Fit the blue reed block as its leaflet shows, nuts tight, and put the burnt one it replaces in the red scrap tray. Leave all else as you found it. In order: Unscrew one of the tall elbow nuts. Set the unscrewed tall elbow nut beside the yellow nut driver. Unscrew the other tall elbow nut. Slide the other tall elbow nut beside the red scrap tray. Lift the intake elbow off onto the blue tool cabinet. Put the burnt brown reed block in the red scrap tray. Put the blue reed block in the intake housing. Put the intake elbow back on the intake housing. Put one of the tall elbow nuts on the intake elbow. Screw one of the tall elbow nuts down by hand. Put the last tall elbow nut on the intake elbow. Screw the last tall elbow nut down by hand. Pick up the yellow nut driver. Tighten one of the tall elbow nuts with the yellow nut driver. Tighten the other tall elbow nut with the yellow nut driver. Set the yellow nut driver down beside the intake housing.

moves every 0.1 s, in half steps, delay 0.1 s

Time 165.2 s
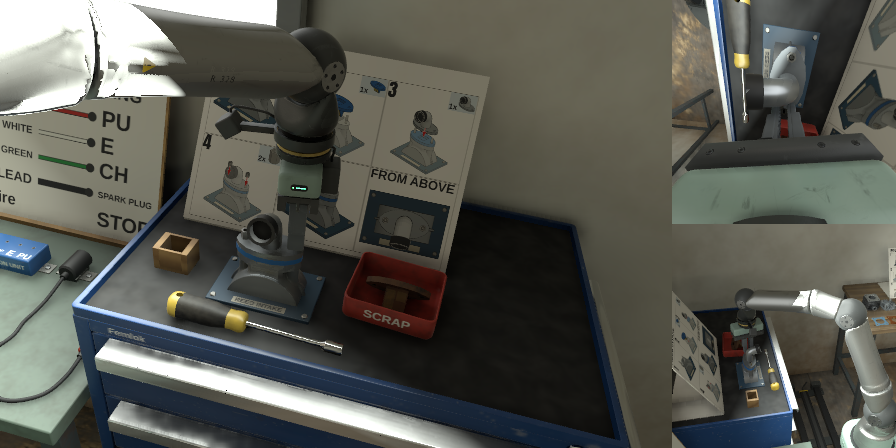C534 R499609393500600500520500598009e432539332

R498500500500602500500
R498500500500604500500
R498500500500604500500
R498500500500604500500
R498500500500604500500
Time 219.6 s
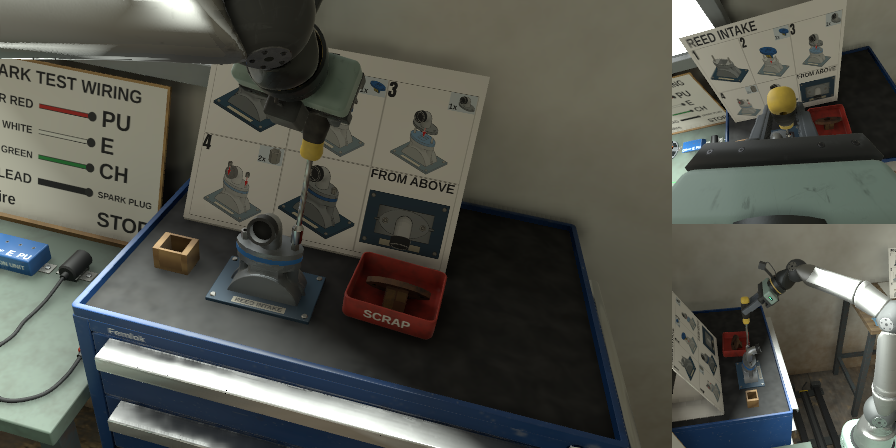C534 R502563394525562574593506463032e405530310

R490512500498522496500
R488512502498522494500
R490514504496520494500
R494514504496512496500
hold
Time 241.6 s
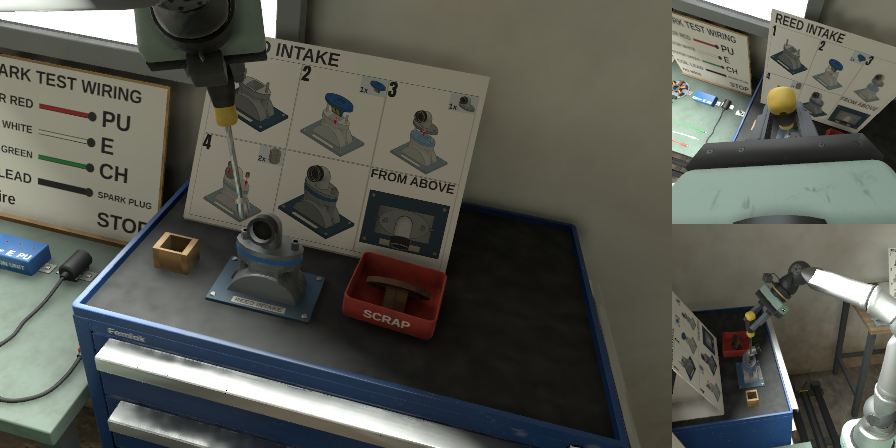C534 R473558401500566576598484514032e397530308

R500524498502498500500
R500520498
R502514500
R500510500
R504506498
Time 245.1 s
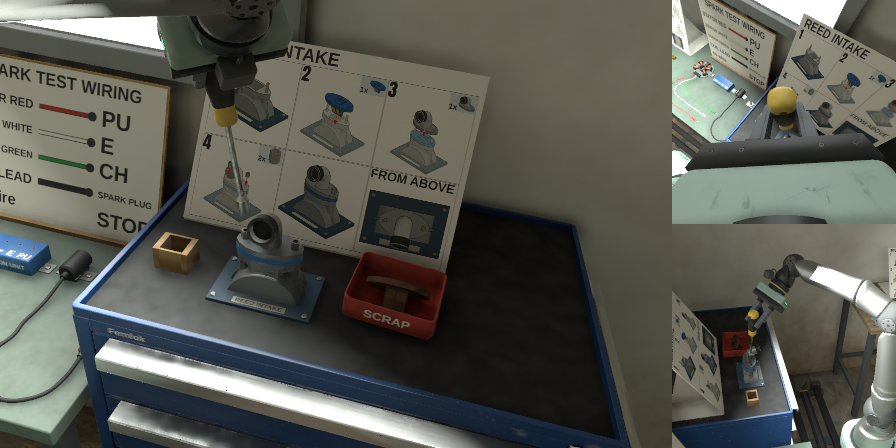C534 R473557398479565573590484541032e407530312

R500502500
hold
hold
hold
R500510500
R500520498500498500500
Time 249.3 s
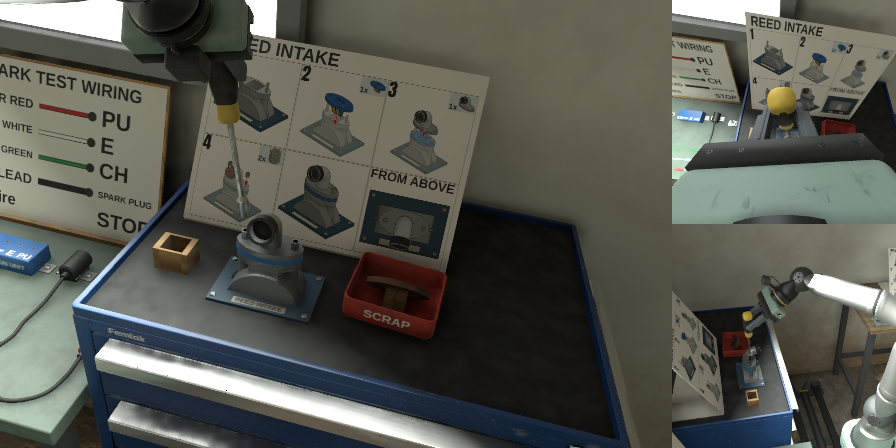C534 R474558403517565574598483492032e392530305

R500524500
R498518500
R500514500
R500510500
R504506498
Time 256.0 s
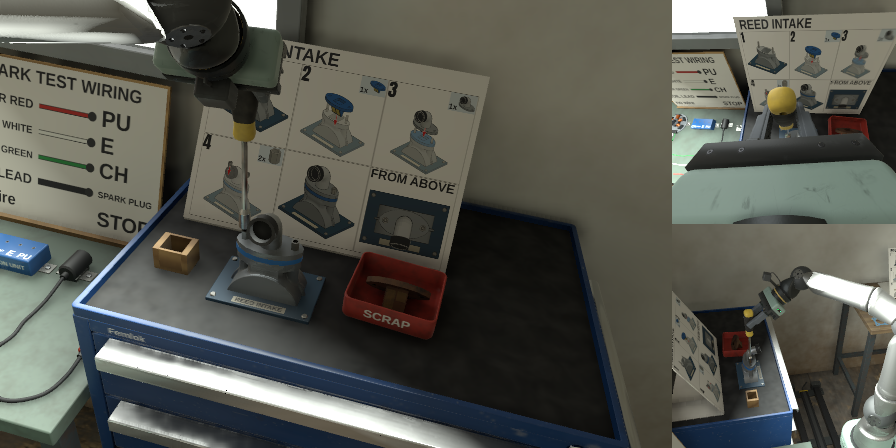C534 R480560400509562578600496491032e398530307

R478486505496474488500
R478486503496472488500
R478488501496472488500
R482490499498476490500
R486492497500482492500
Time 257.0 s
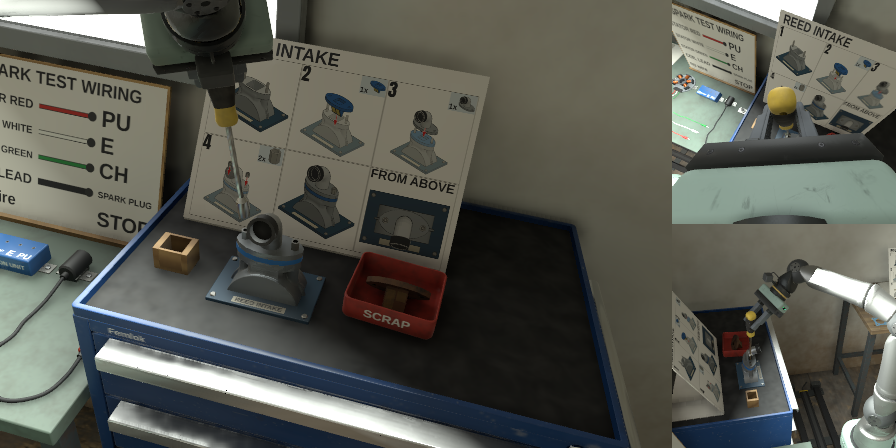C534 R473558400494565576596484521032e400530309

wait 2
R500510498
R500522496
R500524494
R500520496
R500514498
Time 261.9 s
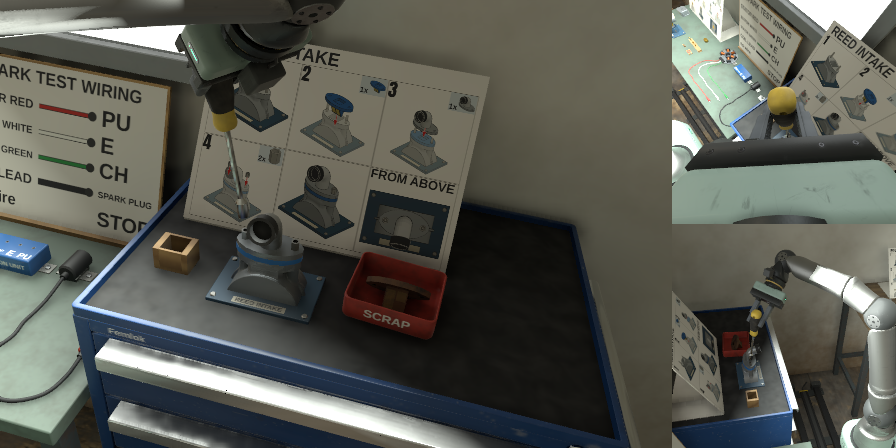C534 R473558396461565565576484563032e416532317

R502524498
R500520500
R500516498
R500510500
R504504500
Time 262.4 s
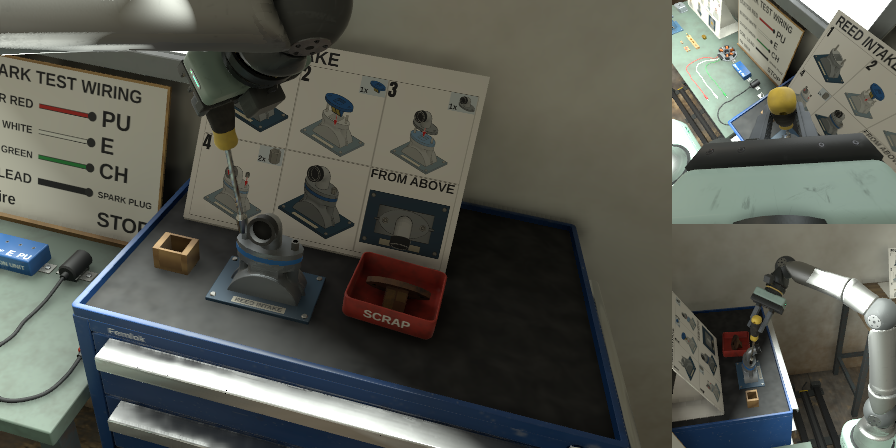C534 R473563396460565565576483563032e415532317

R508504502
R514504503498500502500
R518504505498502502500
R522504507498508504500
R522504509496512506500e514502499
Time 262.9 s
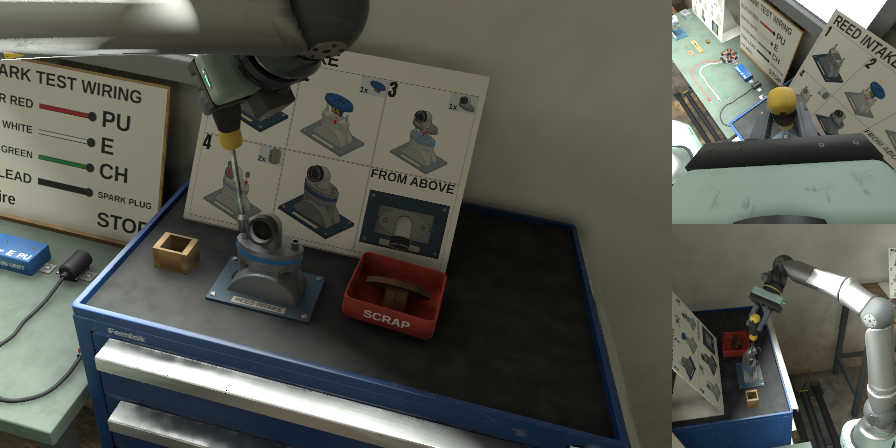C534 R475563396458563565577487562032e418533319

R520506509496518506500
R516508507498522504500
R514510505498524502500
R516510505498524504500
R518512505498524506500
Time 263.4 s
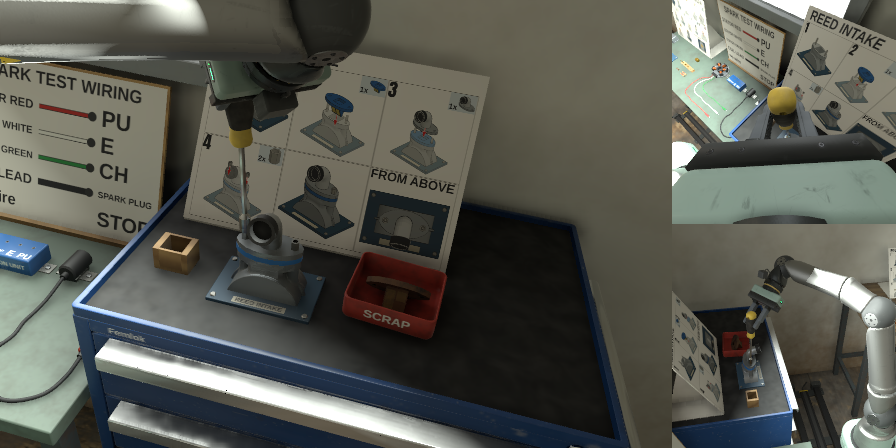C534 R479563398465561571588495547032e418532318

R516512505496522508500
R510514504496514504500
hold
hold
hold
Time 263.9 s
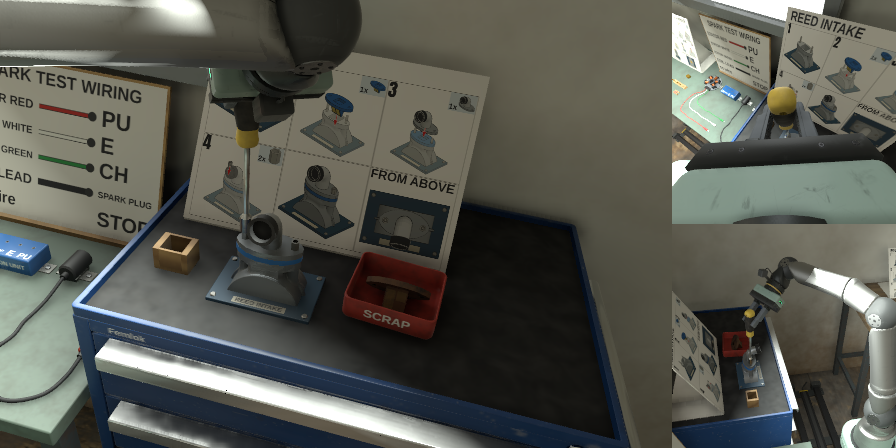C534 R481563398471560575593500536032e416532316

R502502502
R498492502498502498500
R490484504498508492500
R478480505497514486500
R472480507497520484500
R470482507497520484500
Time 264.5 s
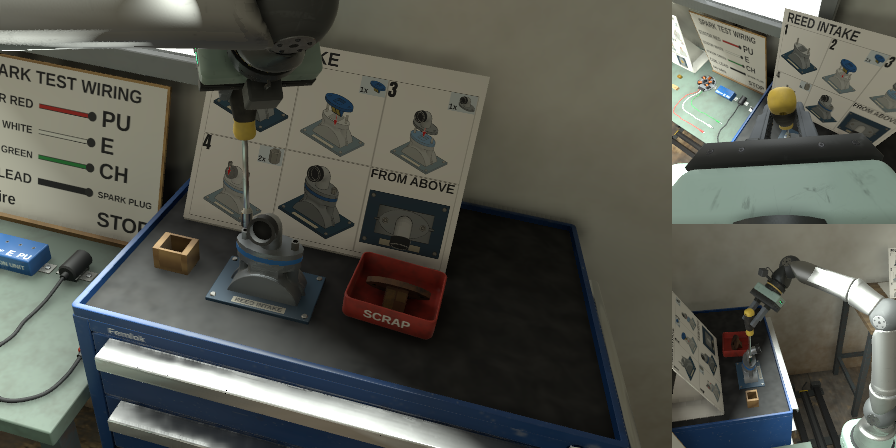C534 R479560399479562575595495530032e411531314

R474484507497518484500
R482490505500514488500
R490498502500508494500
R498506500
R500506500
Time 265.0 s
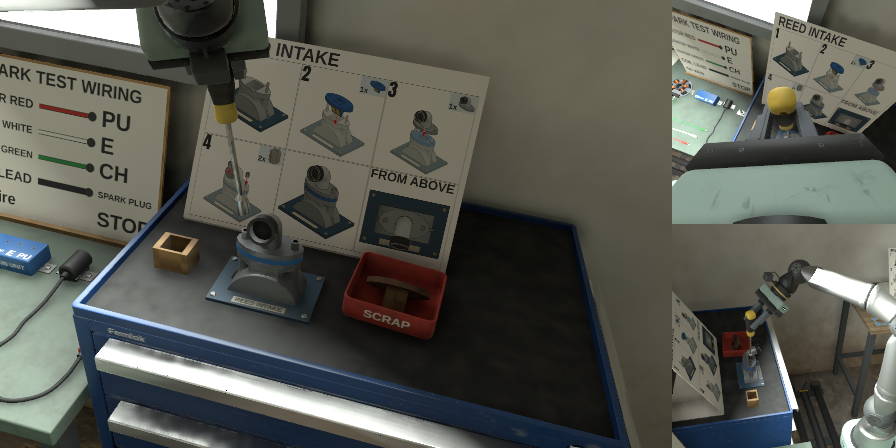C534 R473557401498565576597484516032e398530308

hold
hold
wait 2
R500510500500498500500
R500522498500494500500
R502524498500494500500
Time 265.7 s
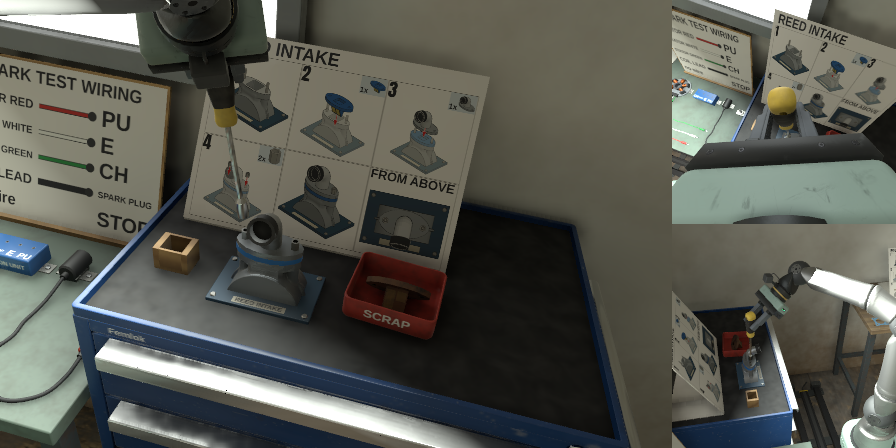C534 R473559401498565576597484517032e398530308

R502520498500494500500
R498516498
R498510498
R502504498
R510504500
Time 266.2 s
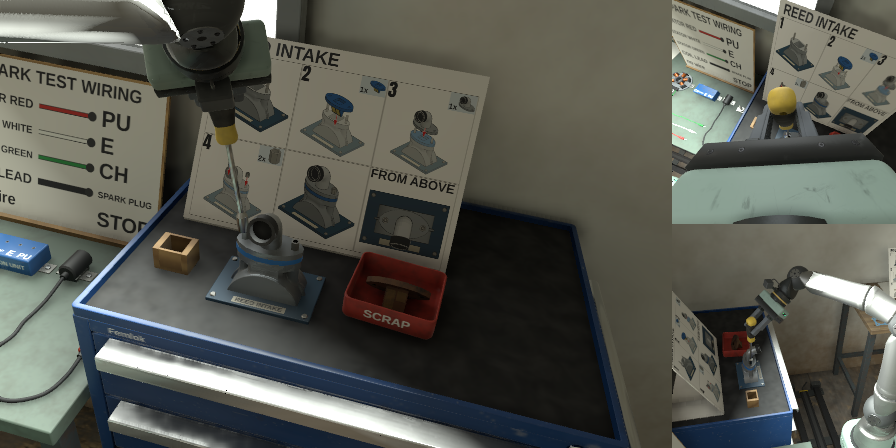C534 R473563400495565576596483521032e399530308

R514504499
R518504497500502502500
R522504497500506506500
R526504497500512508500
R522504499500518506500
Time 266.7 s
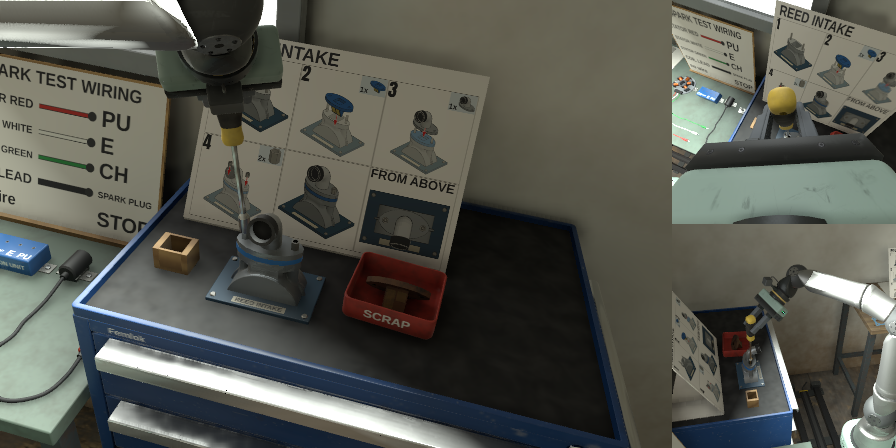C534 R476563400492564577597488519032e402530310

R516504499500522504500
R514500497500524502500
R514500495502524504500
R516502495502524506500
R514502493502526506500
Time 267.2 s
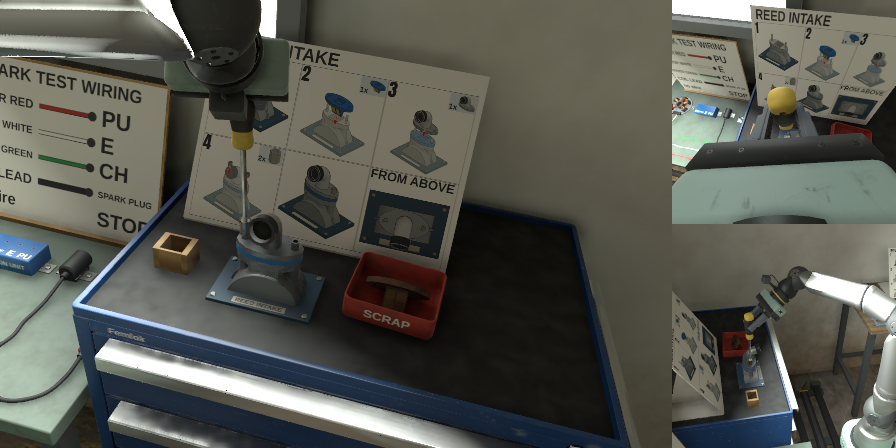C534 R480564399501562579600496501032e401530309

R508504496500520502500
R504504498
hold
hold
R502504498500518500500
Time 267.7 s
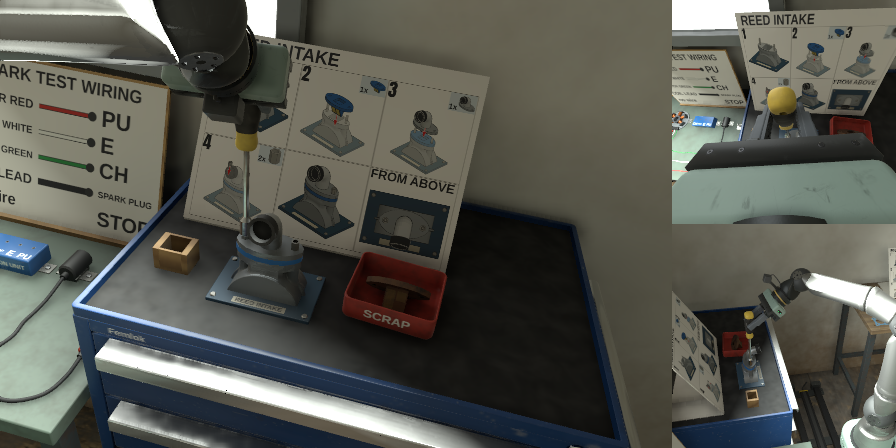C534 R482564399508561579600499491032e399530308

R504506498500530500500
R502506500498534500500
R504506500498534500500
R504506498500534500500
R504506498500534500500
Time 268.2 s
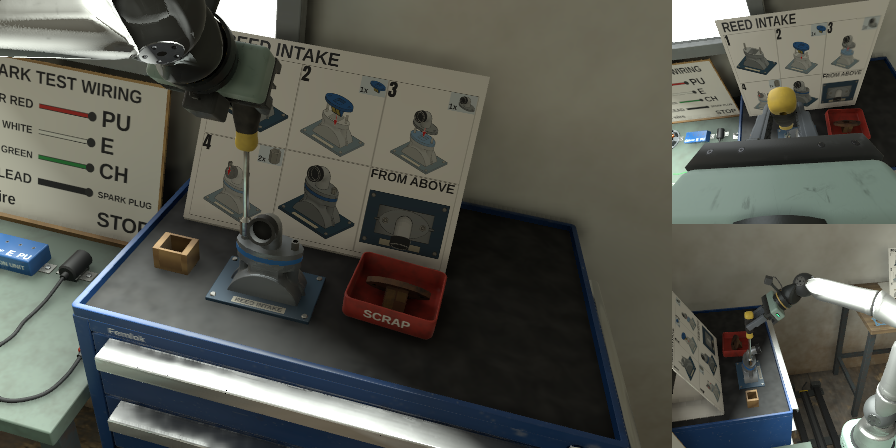C534 R482564399523561576596499471032e393530305

R502506498500534500500
R502506498500536500500
R504506498500536500500
R504506498498536500500
R504506498500536500500e469506521
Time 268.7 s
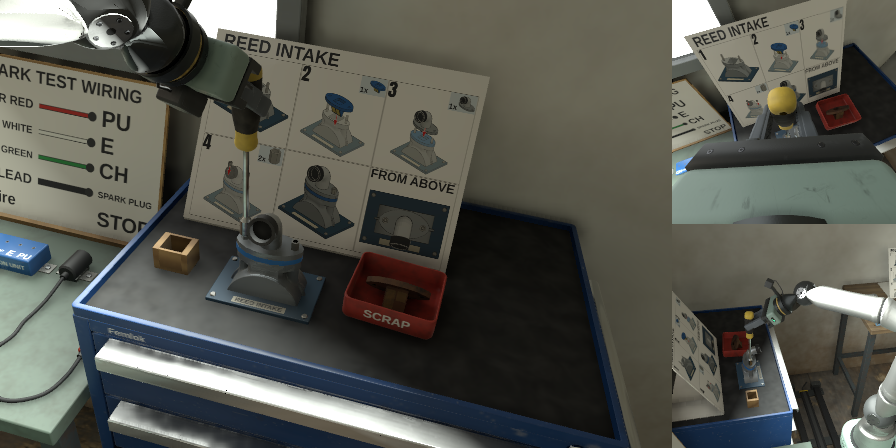C534 R482564399543560567585499447032e386531304

R502506498500534500500
R502506498500524500500
R502506498500514500500
hold
hold
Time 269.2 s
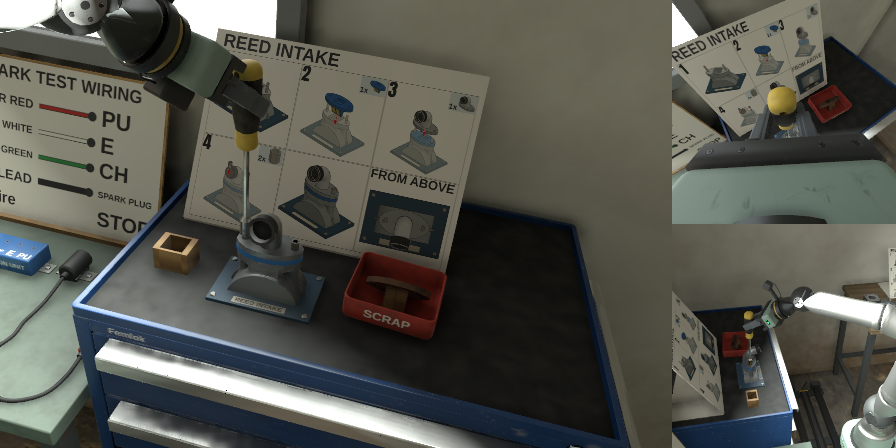C534 R483564399554560559574499433032e381532307

hold
R502504498500500500500
R500502498500494500500
R500494498500494500500
R498484498
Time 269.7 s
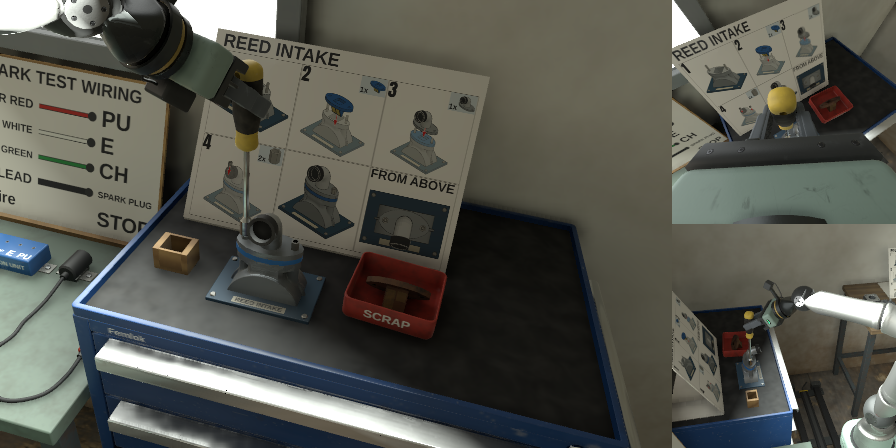C534 R483564398552560560576500435032e382532306

R488474496494498498500
R474478495486492493500
R454512496469480481500
R440552500451470472500
R440572514433460466500
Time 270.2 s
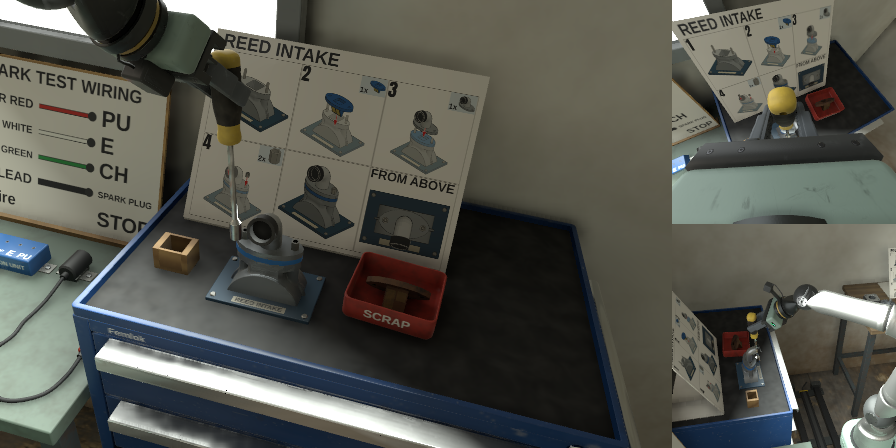C534 R475563397552565555582480446032e378532305

R449578522423450465500
R461588515419446467500
R468598501419444471500e527494521
R480604487423446479500
R491604474425446485500
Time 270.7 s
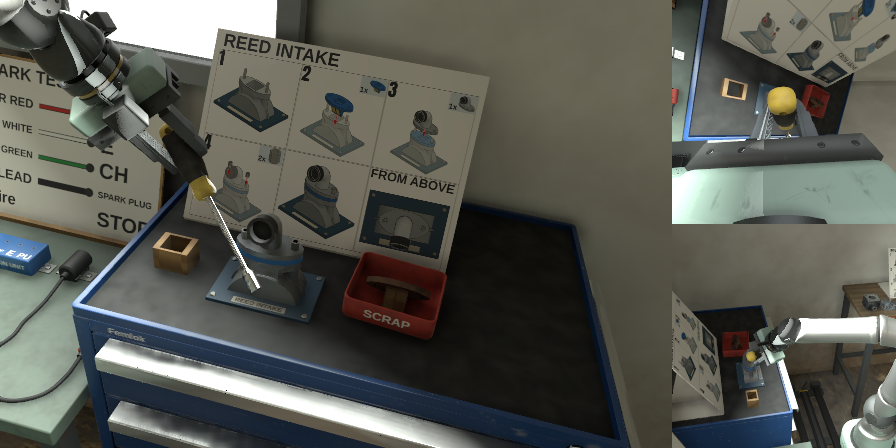C534 R463591399556580523574440529032e383532309

R505600462426446489500
R516596453426446493500
R526586443428446497500
R532572437430448501500
R532550441442458502500
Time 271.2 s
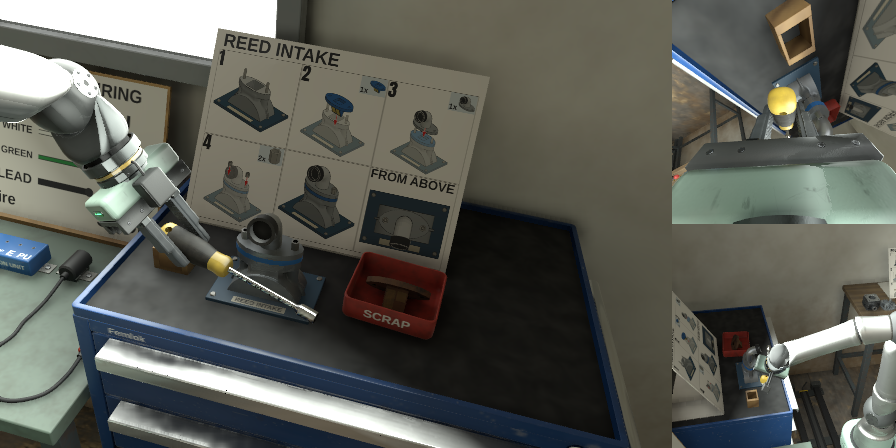C534 R468614387556583498541475587032e396530314

R526530453458470504500
R513514474478484503500
R504502492492496500500
hold
R500500500
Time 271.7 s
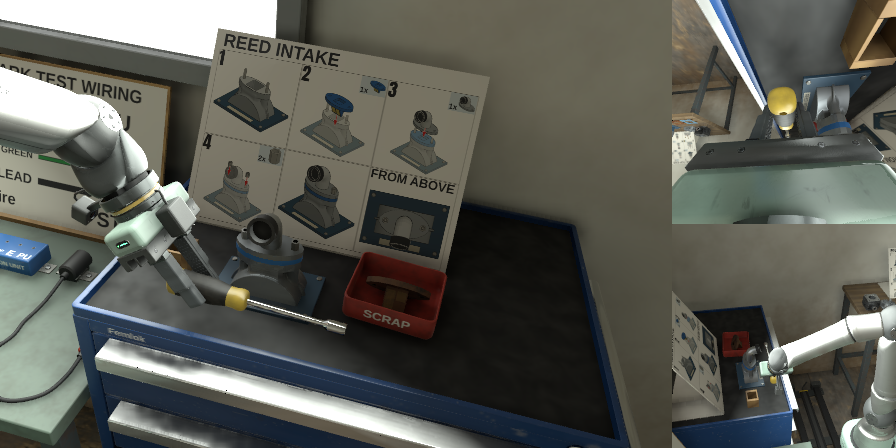C534 R472620379556582486524501597032e402530316

hold
hold
R500516500
R500534500
R500540500500498500500
R500534500502498502500
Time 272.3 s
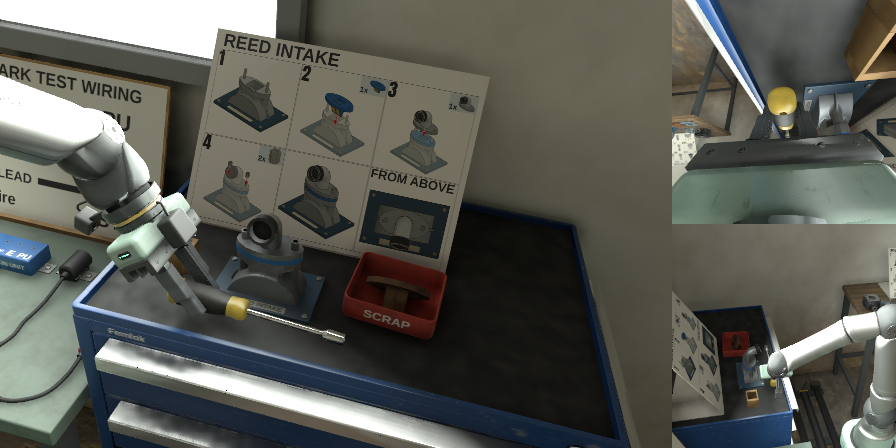C534 R472625379556582486524501597032e404531317

R500520498
R500506500
hold
hold
R500500500500500500510
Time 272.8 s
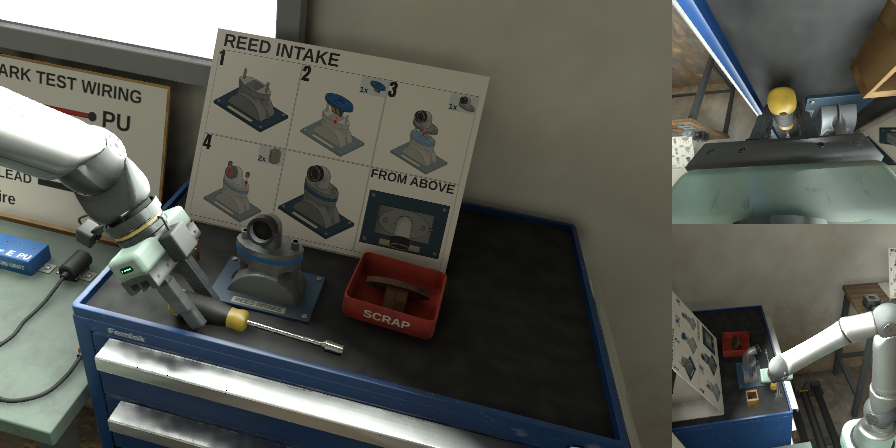C534 R472629379555582487523500597032e407531318

hold
hold
hold
hold
hold
R500476500
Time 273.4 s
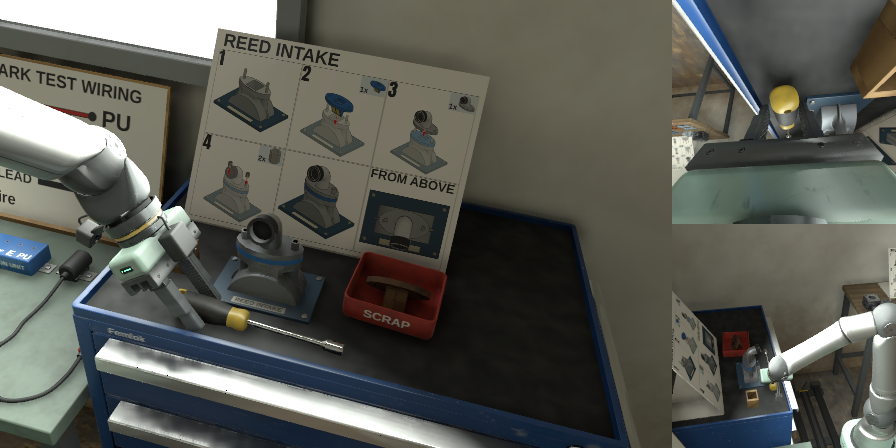C534 R472629379555582487523500597042e407531318

R498452500500500500519
R494440496
R492436490
R483424481
R475414473e417504473
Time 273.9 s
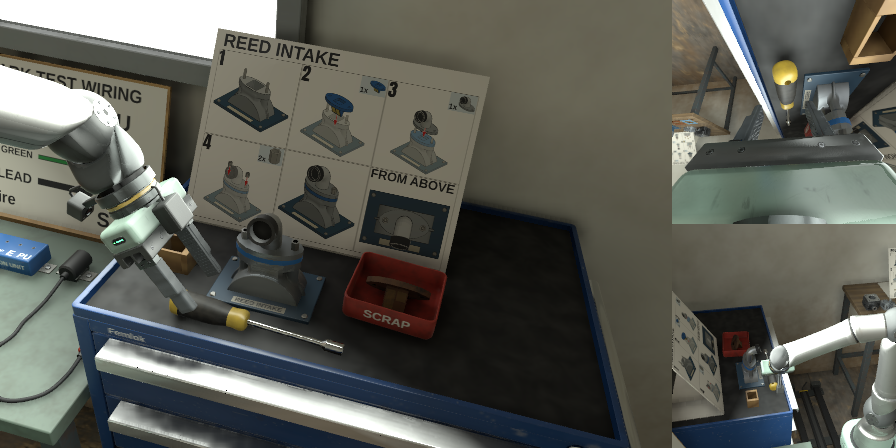C534 R471616378555582487523500597061e398530314

R473414473e421508475
R475420475e437510474
R479436479e455510480
R485454485
R494476492
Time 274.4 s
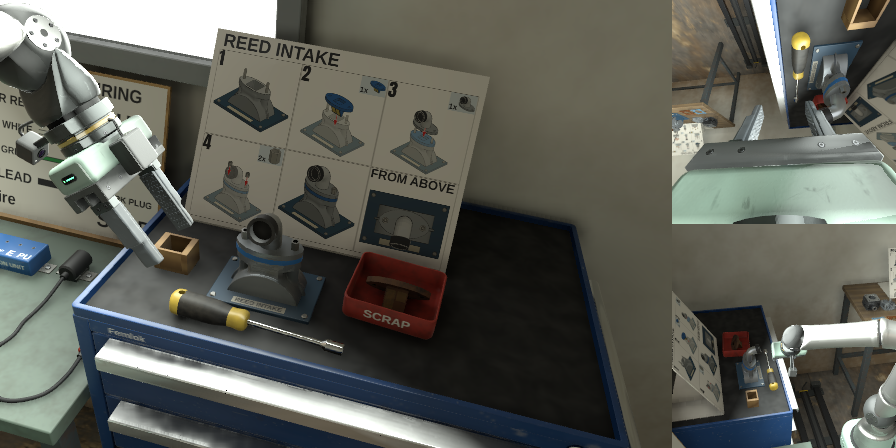C534 R464593371556582487523500597061e377533306

hold
R500500500
hold
hold
hold
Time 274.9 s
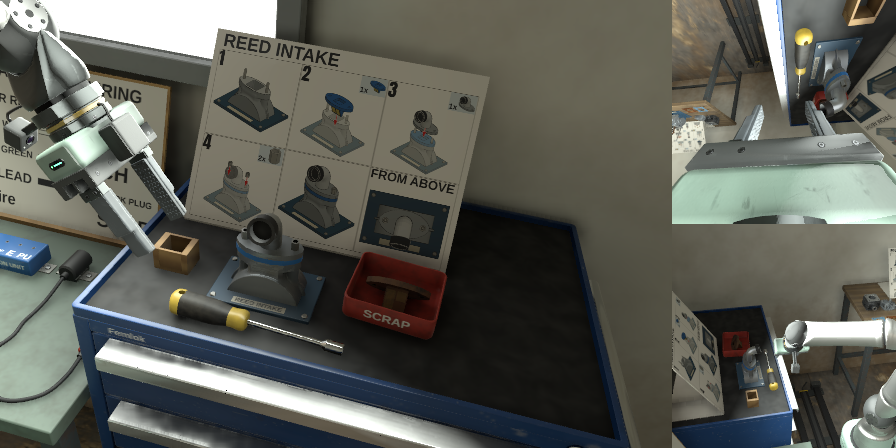C534 R464591370555582487523500597061e377533306

hold
hold
hold
hold
hold
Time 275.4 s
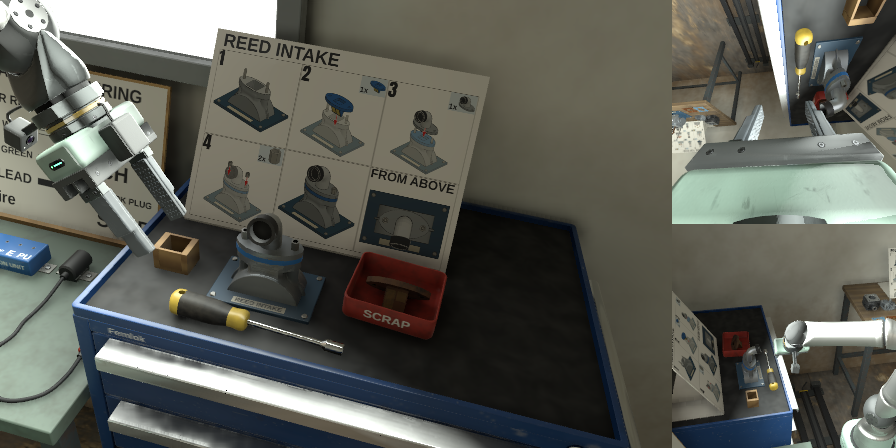C534 R464591370556582487523500597061e377533306

done
